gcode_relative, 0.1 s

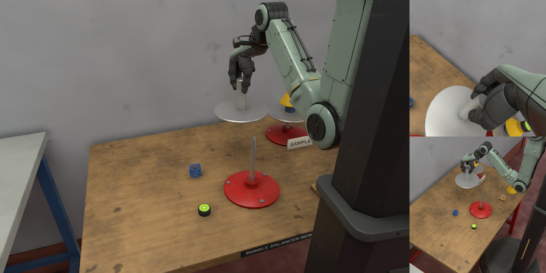R 501 86 316, 0 0 -100, 98 20 0, 21, tips 19 34 148, 32 75 150, 6 75 150, -13 52 67. Base. Camera -393 351 669, 85 -13 -51, -17 -98 -4

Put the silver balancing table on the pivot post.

G91 G1 X0.0 Y0.0 Z0.0 A0.0 B0.0 C0.0 S6.6
M100 (base) -16.9 0.0 0.0
